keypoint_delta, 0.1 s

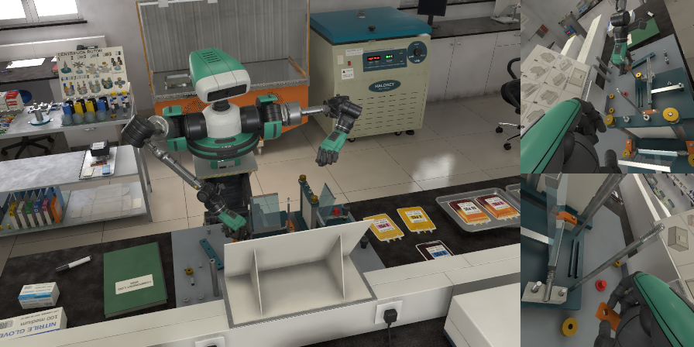R -130 1092 1304, -3 99 -10, 96 0 -28, 9, tips 17 30 106, 18 63 108, 6 45 63, -10 42 56, -22 42 51. L 217 874 1464, 0 100 0, 74 0 67, 16, tips 17 -26 106, 17 -69 108, 6 -44 74, -10 -40 66, -22 -39 60. Base. Camera 1187, -2 52 85, 100 4 0

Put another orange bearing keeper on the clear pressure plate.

R501496504506499502487500502t501506497i501494497m500500500r499500501l501500500 L500500500497500496504500502t500499500i500500500m500500500r500500500l501500500 B500500500
